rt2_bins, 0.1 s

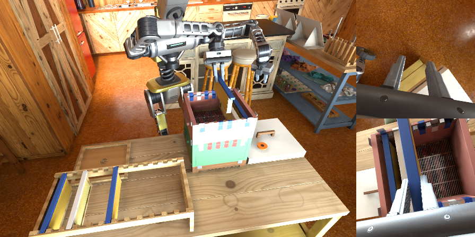R 464 31 408, 51 -18 -84, -33 -94 0, 18. L 350 444 246, -12 33 -94, 94 35 1, 36. Base. Camera 1100 -482 821, -71 34 -62, 46 89 -4

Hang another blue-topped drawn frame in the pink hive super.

0 129 127 122 128 128 128 254 128 128 128 128 128 128 172 128 128 128
